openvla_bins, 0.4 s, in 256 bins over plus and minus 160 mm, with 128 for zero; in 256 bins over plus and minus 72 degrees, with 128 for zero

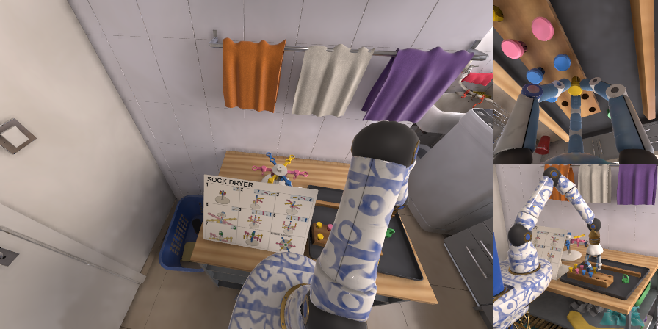R 440 267 734, -1 66 75, 92 -28 26, 19, tips 0 -18 146, 14 8 146, -16 9 146. Base. Camera 797, 0 -67 -74

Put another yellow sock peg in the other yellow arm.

128 102 99 128 128 128 7 128 128 128 128 128 128 128 128 128 128 128 128
